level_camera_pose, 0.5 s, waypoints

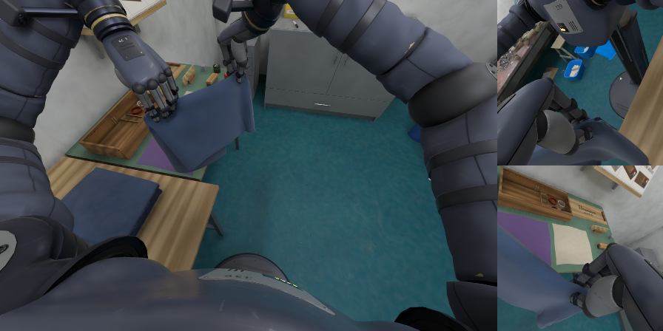R -36 245 442, -1 100 1, -69 -1 72, 3, tips 12 34 124, 22 51 126, 3 52 127, -13 47 122, -28 49 109. L -193 245 292, 0 100 -1, -69 1 72, 2, tips 16 -31 124, 21 -48 125, 4 -48 126, -13 -48 122, -28 -49 110. Base. Head 12 56. Camera 599, 0 83 56, 100 0 0
R491561361499600501431499572003t500500500i500500500m500500500r500500500l500500500 L452561323500600499431501572002t500500500i500500500m500500500r500500500l500500500 B500500500 E500500

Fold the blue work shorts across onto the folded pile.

R491561360499600501431499572000t508541480i496476488m503483491l500501500 L452561323500600499431501572000t504462482i498521489m501512493r500502500 B635500500
